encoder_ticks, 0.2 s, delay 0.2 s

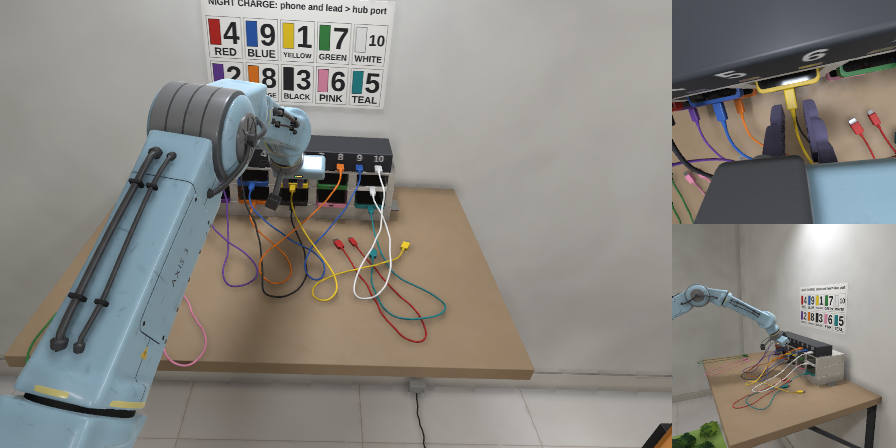R joints -8 55 2 64 1 35 -29, 804 143 117, 50 20 -84, 36 -93 0, 20. Torso joints 536. Camera 15 -242 609, 78 27 -56, 36 -93 5
1953,2672,2068,2773,2064,2446,1721,20,536

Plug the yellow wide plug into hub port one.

1969,2609,2041,2776,2030,2555,1712,23,536
